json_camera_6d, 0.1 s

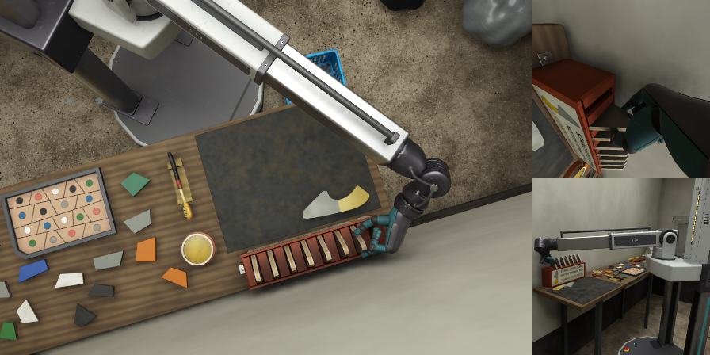R 222 142 1165, -82 19 54, 30 95 11, 12, tips 16 33 122, 15 88 122, 7 32 70, -8 29 65, -17 31 57. Base. Camera 2144, 0 -9 -100
{"arm": {"position": [0.222, 0.142, 1.165], "rotation": [0.489, -0.255, 0.834, 0.300, 0.947, 0.114], "gripper": 0.012, "thumb": [0.016, 0.033, 0.122], "index": [0.015, 0.088, 0.122], "middle": [0.007, 0.032, 0.070], "ring": [-0.008, 0.029, 0.065], "little": [-0.017, 0.031, 0.057]}, "base": [0.000, 0.000, 0.000]}

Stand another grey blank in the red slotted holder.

{"arm": {"position": [0.234, 0.134, 1.156], "rotation": [0.489, -0.255, 0.835, 0.300, 0.947, 0.113], "gripper": 0.013, "thumb": [0.016, 0.032, 0.122], "index": [0.015, 0.088, 0.122], "middle": [0.007, 0.032, 0.071], "ring": [-0.008, 0.029, 0.065], "little": [-0.017, 0.031, 0.056]}, "base": [0.000, 0.000, 0.000]}
